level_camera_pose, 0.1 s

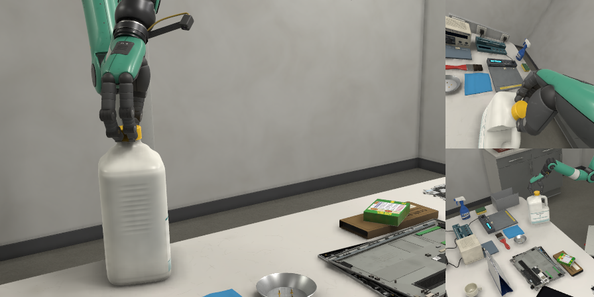R -173 193 1015, 0 100 -1, -28 0 -96, 36, tips 9 26 152, 34 80 153, 9 86 154. Camera 461, -1 23 97, 100 4 0
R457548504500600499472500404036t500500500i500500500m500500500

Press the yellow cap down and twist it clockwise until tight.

R456549504500600500480500402022t504507499i499497499m500496499
